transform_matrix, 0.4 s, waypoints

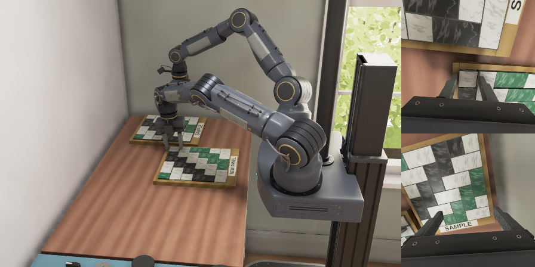R 523 -449 111, 0 0 -100, -17 -99 0, 110. L 510 -199 32, -10 0 -100, -100 0 10, 46. Base. Camera 189 1340 864, 12 -89 -44, -99 -13 -2
right matrix: 0.985 -0.170 0.001 0.523 -0.170 -0.985 -0.002 -0.449 0.001 0.002 -1.000 0.111; gripper: 0.110
left matrix: -0.002 -0.995 -0.099 0.510 -1.000 0.002 0.000 -0.199 0.000 0.099 -0.995 0.032; gripper: 0.046
base: 0.000 0.000 0.000

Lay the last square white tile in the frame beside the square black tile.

left matrix: -0.002 -0.996 -0.088 0.510 -1.000 0.002 0.000 -0.184 0.000 0.088 -0.996 0.054; gripper: 0.086
